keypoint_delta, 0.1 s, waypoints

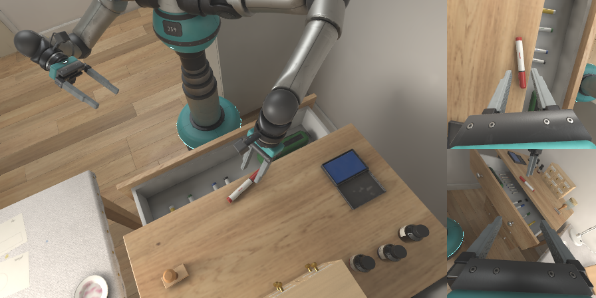R -380 543 457, 76 47 -45, -25 -42 -87, 80. L 25 633 252, -24 95 -22, -67 0 75, 40. Camera 858, -7 89 45, 100 8 0

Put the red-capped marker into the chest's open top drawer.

R500500500 L490530490503500497497500504
